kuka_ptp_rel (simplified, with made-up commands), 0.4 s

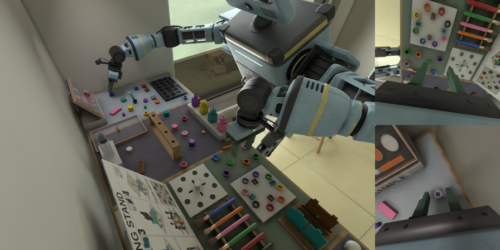R joints 112 45 -86 49 80 -58 16, 723 -491 51, 43 -7 -90, -17 -99 0, 39. L joints 151 66 -112 126 -77 88 -27, 410 303 172, 0 0 -100, 100 10 0, 48. Torso joints 346. Base. Camera 728 602 666, -30 -67 -68, -90 43 -3

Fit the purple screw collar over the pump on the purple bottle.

R: PTP_REL {A1 -2.90, A2 -1.16, A3 0.45, A4 -1.62, A5 -0.48, A6 2.67, A7 -0.15}
